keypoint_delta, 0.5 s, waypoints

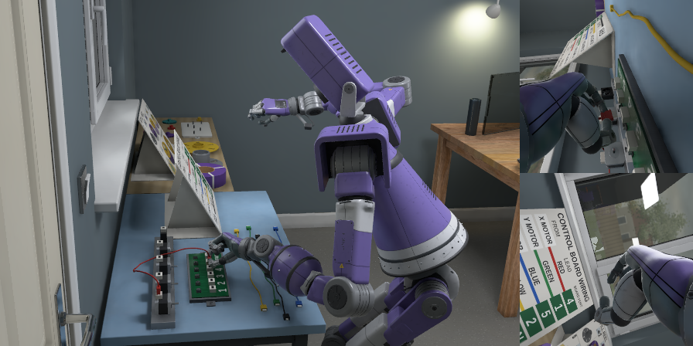R -7 506 2055, -70 59 40, -70 -48 -52, 13, tips 17 27 106, 17 67 108, 7 43 75, -10 40 66. L -133 795 1541, -88 47 -4, 15 20 -97, 3, tips 18 -33 106, 19 -58 108, 7 -45 62, -11 -43 56. Base. Camera 843, 1 32 95, 100 -3 0

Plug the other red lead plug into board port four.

R500500500503502502497498498t500500500i500500500m500500500r500500499 L494500502503506497504509489t501482490i503519487m500500500r500500500 B500500500
